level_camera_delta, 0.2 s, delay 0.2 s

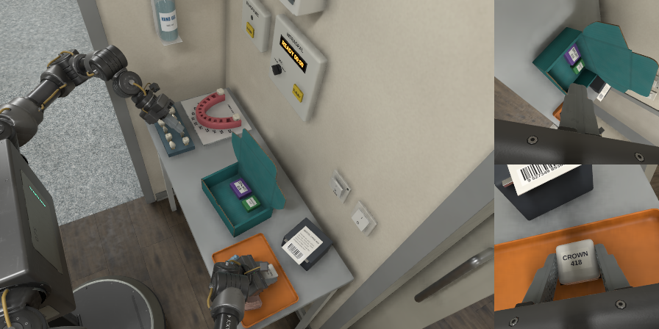R 128 1097 391, 66 67 33, 45 0 -90, 45. L -176 872 786, 70 69 -18, 67 -72 -17, 0. Base. Camera 1122, 4 80 60, 100 -5 0

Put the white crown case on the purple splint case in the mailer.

R499474501500500500494 B500500500
